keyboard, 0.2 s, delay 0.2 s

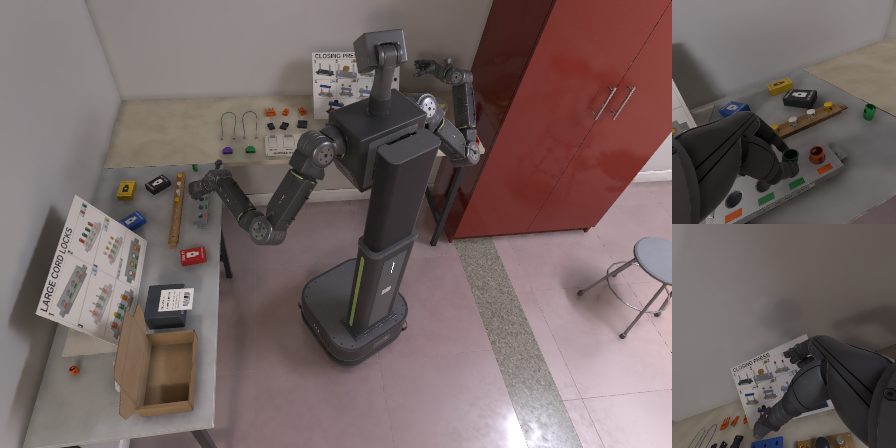R 387 943 1636, -93 32 16, 17 -1 99, 81, tips 13 -10 103, 18 89 104, 3 90 105, -11 90 102, -24 88 86. L -452 1251 1185, -6 90 44, 99 0 13, 3, tips 13 -27 105, 14 -49 105, 5 -37 56, -9 -35 50, -18 -34 45. Base. Camera 1309, 5 77 64, 100 -6 0

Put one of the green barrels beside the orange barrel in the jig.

L> a1 f7 s1 i2 j1 x2
